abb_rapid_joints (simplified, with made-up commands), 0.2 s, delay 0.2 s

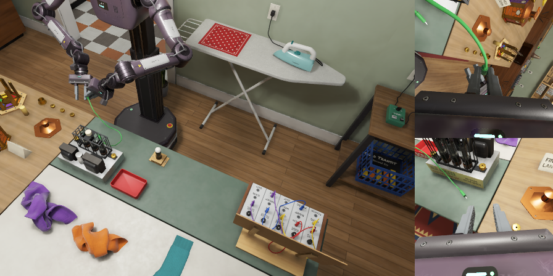R joints 33 42 -85 110 14 -44 -126, 459 -12 151, 70 37 -61, 47 -88 0, 33. L joints 40 51 -40 96 -65 8 -37, 512 122 277, 19 -74 -64, 35 -56 75, 10. Torso joints 890. Base. Camera 1170 981 1277, -56 -20 -80, -42 90 7
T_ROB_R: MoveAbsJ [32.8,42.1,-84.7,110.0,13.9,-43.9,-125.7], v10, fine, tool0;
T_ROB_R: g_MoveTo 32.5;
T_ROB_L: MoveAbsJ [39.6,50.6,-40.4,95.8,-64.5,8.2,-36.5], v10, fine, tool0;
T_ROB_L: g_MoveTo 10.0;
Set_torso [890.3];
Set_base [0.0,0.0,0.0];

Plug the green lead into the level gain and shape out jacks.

T_ROB_R: MoveAbsJ [33.6,37.1,-85.0,103.9,11.8,-40.6,-125.8], v150, fine, tool0;
T_ROB_R: g_MoveTo 35.1;
T_ROB_L: MoveAbsJ [45.3,55.0,-38.7,104.0,-63.8,10.3,-55.8], v300, fine, tool0;
T_ROB_L: g_MoveTo 0.0;
